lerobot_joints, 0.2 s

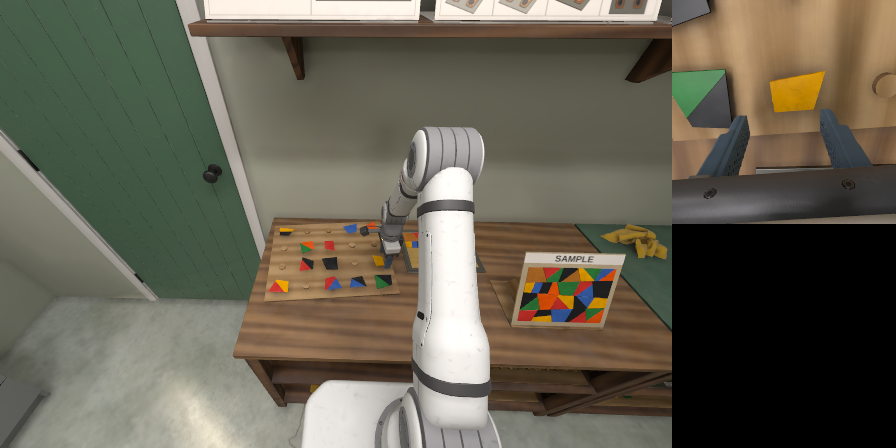R joints 1 45 105 -1 28 -97, 594 -6 833, 3 -1 -100, 99 13 3, 61. Torso joints 533. Base. Camera 5 153 1568, 72 2 -70, 3 -100 0
{"j1.pos": 0.6, "j2.pos": 45.1, "j3.pos": 105.2, "j4.pos": -0.6, "j5.pos": 27.8, "j6.pos": -97.4, "grip.pos": 55, "t1.pos": 532.9, "forward.pos": 0.0, "left.pos": 0.0, "turn_left.pos": 0.0}

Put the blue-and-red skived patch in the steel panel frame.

{"j1.pos": -6.1, "j2.pos": 43.3, "j3.pos": 109.7, "j4.pos": -0.2, "j5.pos": 25.9, "j6.pos": -93.0, "grip.pos": 55, "t1.pos": 532.9, "forward.pos": 0.0, "left.pos": 0.0, "turn_left.pos": 0.0}
